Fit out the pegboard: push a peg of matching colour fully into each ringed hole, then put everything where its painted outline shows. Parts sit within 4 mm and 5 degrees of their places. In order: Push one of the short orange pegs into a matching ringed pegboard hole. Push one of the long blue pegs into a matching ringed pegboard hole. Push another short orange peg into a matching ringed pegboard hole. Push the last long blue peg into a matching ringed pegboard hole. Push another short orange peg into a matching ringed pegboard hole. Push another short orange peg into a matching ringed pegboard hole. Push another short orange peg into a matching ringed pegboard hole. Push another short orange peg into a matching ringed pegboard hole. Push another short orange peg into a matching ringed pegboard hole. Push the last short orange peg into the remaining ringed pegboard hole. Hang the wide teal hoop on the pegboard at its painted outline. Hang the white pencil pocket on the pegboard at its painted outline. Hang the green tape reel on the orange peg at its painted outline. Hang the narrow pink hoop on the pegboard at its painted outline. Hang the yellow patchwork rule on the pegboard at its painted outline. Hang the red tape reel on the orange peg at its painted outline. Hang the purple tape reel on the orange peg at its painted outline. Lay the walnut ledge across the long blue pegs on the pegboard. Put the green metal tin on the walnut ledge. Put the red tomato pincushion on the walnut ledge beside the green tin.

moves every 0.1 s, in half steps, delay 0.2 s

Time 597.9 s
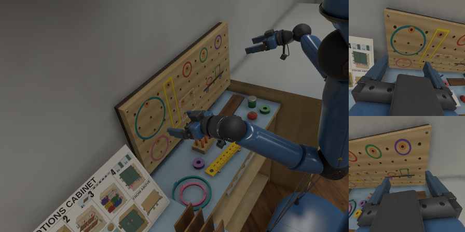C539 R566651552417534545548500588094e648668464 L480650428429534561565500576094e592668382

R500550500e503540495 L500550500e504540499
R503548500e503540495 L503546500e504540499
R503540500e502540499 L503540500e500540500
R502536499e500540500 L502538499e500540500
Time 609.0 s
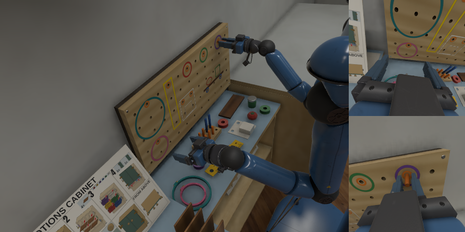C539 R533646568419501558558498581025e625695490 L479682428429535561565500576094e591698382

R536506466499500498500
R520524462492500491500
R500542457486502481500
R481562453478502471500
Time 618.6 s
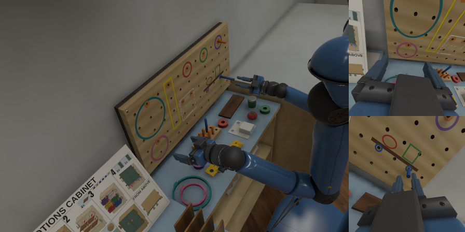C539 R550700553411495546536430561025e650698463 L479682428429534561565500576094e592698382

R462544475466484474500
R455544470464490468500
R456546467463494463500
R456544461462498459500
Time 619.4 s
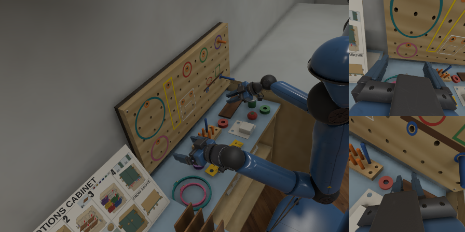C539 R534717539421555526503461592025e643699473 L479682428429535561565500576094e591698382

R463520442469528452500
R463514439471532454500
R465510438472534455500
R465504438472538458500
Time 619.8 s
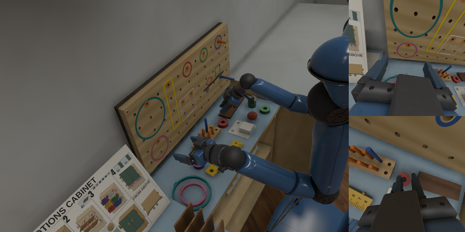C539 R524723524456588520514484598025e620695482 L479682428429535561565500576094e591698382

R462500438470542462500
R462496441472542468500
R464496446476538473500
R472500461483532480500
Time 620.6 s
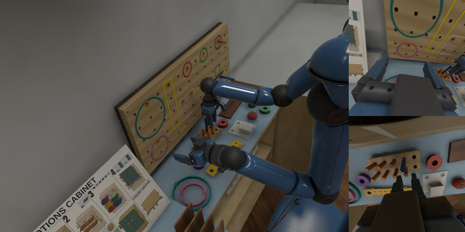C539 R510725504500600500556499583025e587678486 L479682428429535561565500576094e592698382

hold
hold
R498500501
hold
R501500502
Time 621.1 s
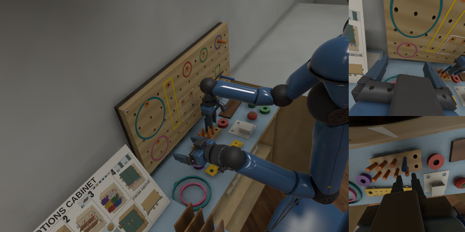C539 R510725504500600500556500583025e587679486 L479682428429535561565500576094e591698382

R501500502
hold
hold
R499512498
R500524497
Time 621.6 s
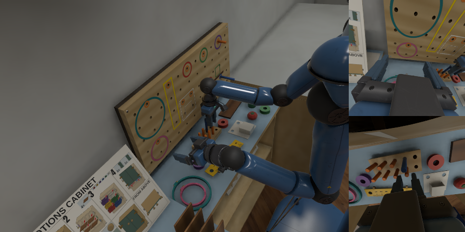C539 R510725504500600500556500583025e587679486 L479682428429535561565500576094e591698382

R502536499
R502542499
R502536499
R500524500
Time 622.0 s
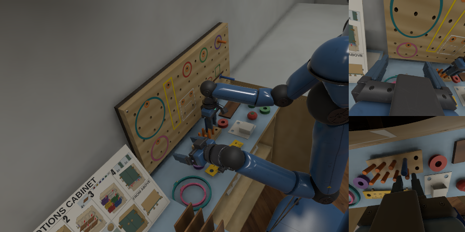C539 R510731504500600500556500583025e588679485 L479682428429535561565500576094e591698382

R500512500
hold
hold
R500498500500500500475
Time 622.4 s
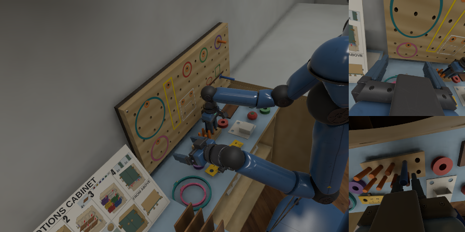C539 R510736504500600500556500583025e588679485 L479682428429535561565500576094e591698382

hold
hold
hold
hold
hold
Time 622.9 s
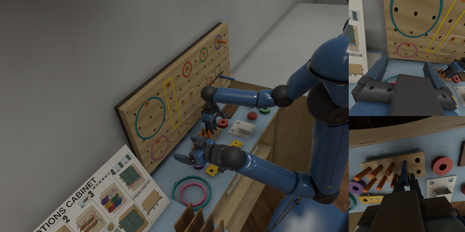C539 R510736504500600500556500583011e588679485 L479682428429535561565500576094e591698382

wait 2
R500482500
R501462502
R503446503503500503500
R505436506507502508500
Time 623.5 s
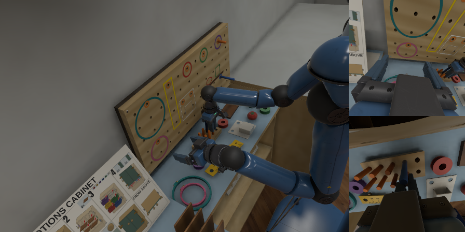C539 R510734504500600500556500583011e588679485 L479682428429535561565500576094e591698382

R510424515514502517500
R514414525525502529500
R516408531533502538500
R515406535535502544500
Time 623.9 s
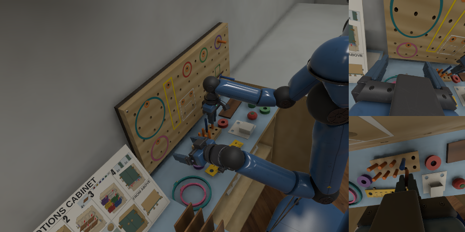C539 R512718507489599509557499582011e594684484 L479682428429535561565500576094e591698382

R513404536536502545500
R510402536538500547500
R510400536538498547500
R512398535536498548500
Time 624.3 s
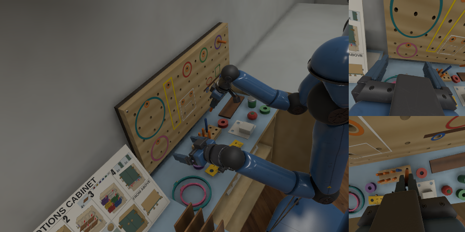C539 R515699513462587531558497581011e603689481 L479682428429535561565500576094e591698382

R512398535536500548500
R515398535538498549500
R517396535536496551500
R520396535535498549500
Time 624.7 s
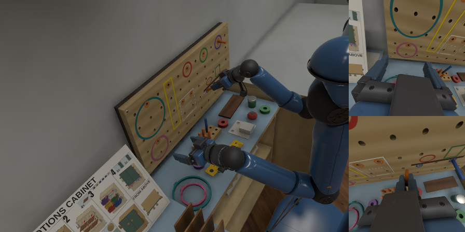C539 R517677521435558550559496581011e615694478 L479682428429535561565500576094e591698382

R520404535531498545500
R518416532526496539500
R509442526516498528500
R503466519510500518500
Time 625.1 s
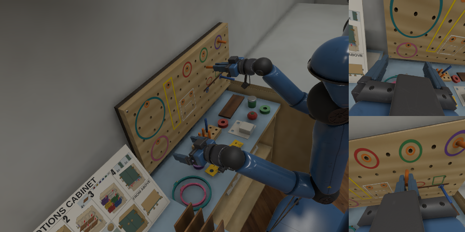C539 R522654528421517558559496581011e626697477 L479682428429535561565500576094e591698382

R498486510
R498496504
hold
hold
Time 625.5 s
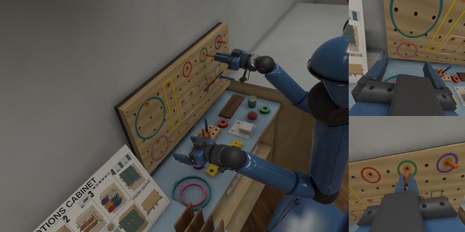C539 R523646532419500558558498581011e628697478 L479682428429535561565500576094e591698382

R491500508
R481500514
R475500517501498502500
R473500518
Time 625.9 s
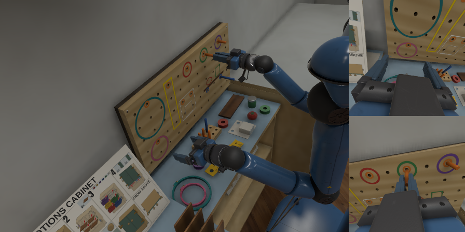C539 R521646534419500558558498581011e627697478 L479682428429535561565500576094e591698382

R470500521500500500500
R466500525
R466500525
R470500521
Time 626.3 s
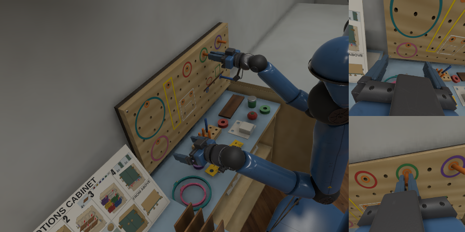C539 R515646538418500558558498582011e621696481 L480681427429534561565500576094e592698382

R482500513
hold
R482500513
hold
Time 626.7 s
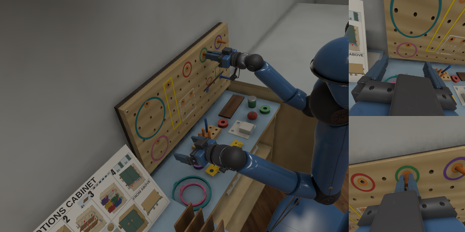C539 R514646539418500558558498582011e619695482 L480681427429534561565500576094e592698382

R484500512500500500514
R491500508
R497500503
hold
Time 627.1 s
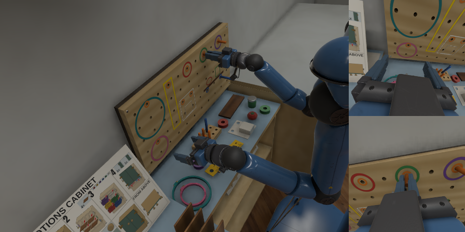C539 R514646539418500558558498582015e619695482 L480681427429534561565500576094e591698382

R505500496
R519498486
R531498478
R535502473
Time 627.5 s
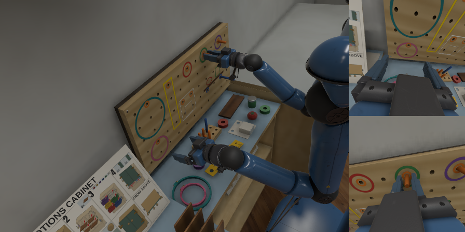C539 R513646539418500558558498582025e619695482 L479682428429535561565500576094e591698382

R533508471496500495500
R518528471490500485500
R501548470485500476500
R487570469478500466500
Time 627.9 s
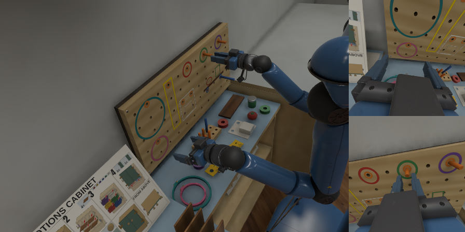C539 R521647533418504558558498582025e626697479 L479682428429535561565500576094e592698382

R474584467472500458500
R467592468468502454500
R467594471468502454500
R467594471468500454500
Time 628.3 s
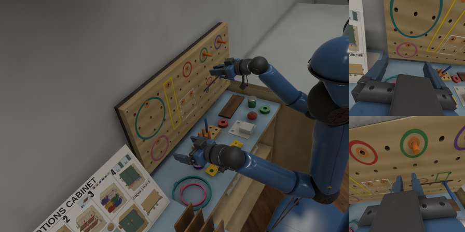C539 R517664526424536554557497582025e621696478 L479682428429535561565500576094e591698382

R468592472468500454500
R469590471468500454500
R471588470466500455500
R472588468465500454500
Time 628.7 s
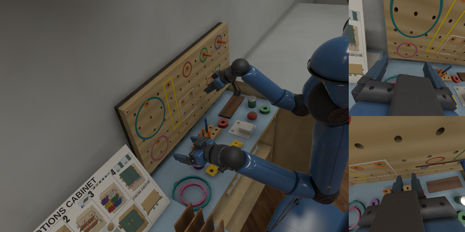C539 R509685520444572542557497582025e607691481 L479682428429535561565500576094e591698382

R475584468466500455500
R482576470469500461500
R489566475474500467500
R496550483482500479500
